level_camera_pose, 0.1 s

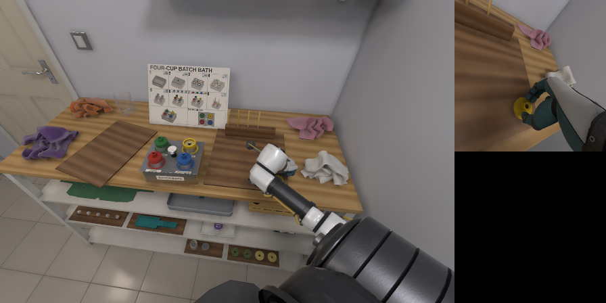R 198 653 518, 0 100 0, 71 0 71, 28, tips 15 26 124, 23 69 125, 6 69 125, -10 40 65, -21 39 59. Base. Head -37 45. Camera 695, 0 70 71, 100 0 0
R550663380500600500571500571028t500500500i500500500m500500500r500500500l500500500 B500500500 E500500

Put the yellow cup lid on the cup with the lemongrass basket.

R550665380500600500571500571026t500503499i500498500m500498499
